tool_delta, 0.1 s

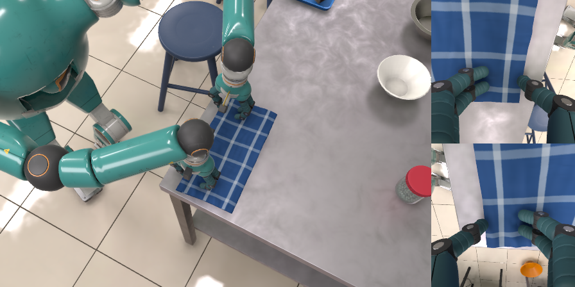R -49 944 340, -5 100 2, 92 6 -40, 39, tips 0 -29 146, 12 28 146, -12 28 146. L 41 944 533, -4 100 1, -91 -4 41, 37, tips 0 27 146, 12 -27 147, -12 -26 146. Camera 1723, 0 91 41, 100 0 0

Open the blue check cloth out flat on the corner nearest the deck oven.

R500502502500500500494t500505500i500496500m500495500 L500498502500500500499t500499500i500501500m500500501
